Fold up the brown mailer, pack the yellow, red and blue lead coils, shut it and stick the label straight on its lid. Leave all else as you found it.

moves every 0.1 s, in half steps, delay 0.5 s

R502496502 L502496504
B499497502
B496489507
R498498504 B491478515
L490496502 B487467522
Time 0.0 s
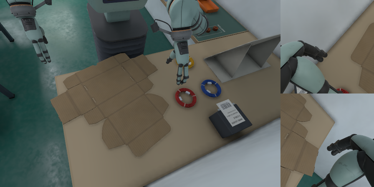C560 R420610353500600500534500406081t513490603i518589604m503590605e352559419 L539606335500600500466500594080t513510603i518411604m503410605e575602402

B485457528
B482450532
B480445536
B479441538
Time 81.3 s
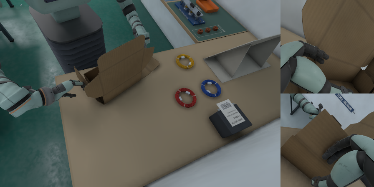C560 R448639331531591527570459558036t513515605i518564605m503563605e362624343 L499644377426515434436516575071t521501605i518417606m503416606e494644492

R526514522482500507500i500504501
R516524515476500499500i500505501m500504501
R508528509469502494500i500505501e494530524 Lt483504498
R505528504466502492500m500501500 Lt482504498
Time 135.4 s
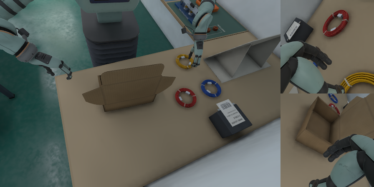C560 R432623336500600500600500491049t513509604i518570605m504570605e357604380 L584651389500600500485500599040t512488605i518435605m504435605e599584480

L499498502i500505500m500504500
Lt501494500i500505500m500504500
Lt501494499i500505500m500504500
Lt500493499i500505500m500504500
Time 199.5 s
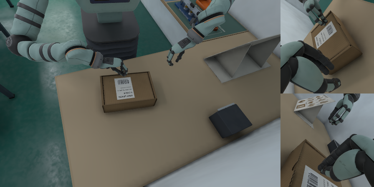C560 R491632350542591500591458501000t508539602i515539604m504544606e385622370 L550619360502600498588499548018t513476604i517446605m503446606e600564436

hold
L497498503
Ri500501500
hold
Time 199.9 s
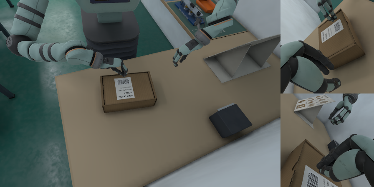C560 R491632350542591500591458501000t510537603i519541605m503543606e385622370 L551619359499600500586501551018t513476604i517446605m503446606e601564436

hold
R460486494501504511500t501498500i501504501m500501500 Lt500506500i501494500m500494500
R424474484501508519500t501486502i502515504m499513502 Lt500511500i501488500m500488500
R410470482501508521500t501474502i503531504m500523501 Lt500516500i500483500m500485500
R410470482502508523500t501472501i501529502m501528500 Li500487500m500487500
R412470481502508523500i500521499m501519499
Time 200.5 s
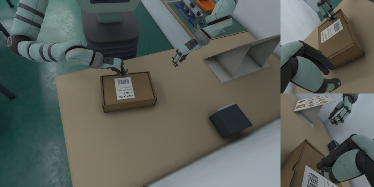C560 R491632350542591500591458501000t510536603i519539604m503542606e385622370 L551619360499600500586501551018t513476604i517446605m503446606e601564436

R412470481502508523500i498511497
R410470480502510523500t501496500m501503499e451436514
R410470480502510523500t501499500
R410470482502508523500i499501499
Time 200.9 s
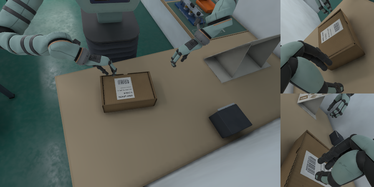C560 R473627346528596499596472495034t511516605i521562609m502562607e371608369 L551619360499600500586501551046t513490604i518431606m503432606e601564436

R417472484502508523500t501501500i499500499
R449482491
hold
R498496499501500502500 L499498502
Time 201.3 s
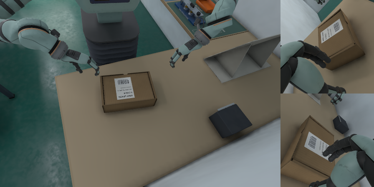C560 R453622341511599499599489488054t512506604i519572606m504572606e359594373 L551619360499600500586501551052t513493604i518428605m503428606e601564436

hold
R499498502
hold
hold
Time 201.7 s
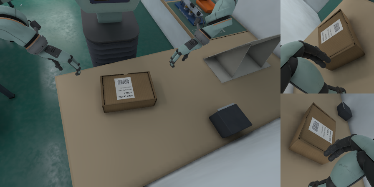C560 R441618339501600499599499484053t513506604i518572605m504572605e354585376 L551619360499600500586501551052t513493604i518428605m503428606e601564436

hold
hold
hold
hold
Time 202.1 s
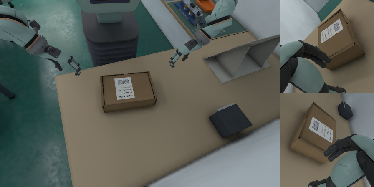C560 R441618339500600500599500484053t513506604i518572605m504572605e355585375 L551619360499600500586501551052t513493604i518428605m503428606e601564436

hold
hold
hold
hold
